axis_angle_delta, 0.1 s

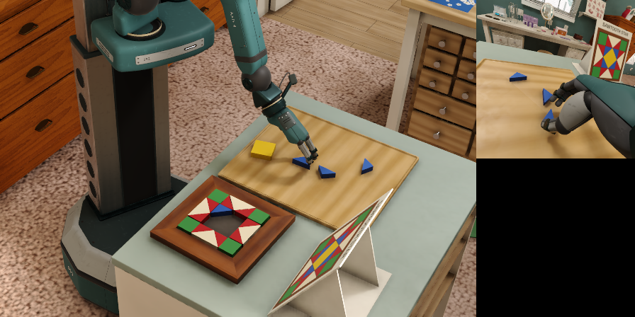R 559 229 55, 6 40 -92, 99 -10 2, 39, tips 15 20 125, 24 74 126, 6 74 125. Base. Camera 1789 -756 1352, -64 41 -65, 51 86 4

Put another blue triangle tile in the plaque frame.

position: 0.0 0.1 -0.4; rotation: 0.62 0.06 0.79 0.1; gripper: 3.9; thumb: 0.0 0.0 0.0; index: 0.0 -0.1 0.0; middle: 0.1 0.0 0.0
base: 0.0 0.0 0.0
